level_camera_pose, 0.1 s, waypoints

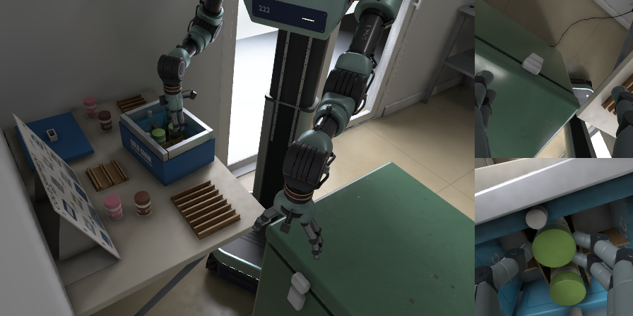R -168 846 1116, 0 100 -1, 46 -1 -89, 38, tips 0 -28 145, 12 27 146, -12 25 146. L 163 720 549, 0 100 0, -90 0 43, 126, tips 0 75 145, 12 -74 147, -12 -74 147. Base. Camera 1806, 4 66 75, 100 -7 0
R458711529500600499546499411038t500500500i500500500m500500500 L541680387500600500410500543126t500500500i500500500m500500500 B500500500

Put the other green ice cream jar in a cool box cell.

R458710529500600498546499411023t500513497i500489498m500493498
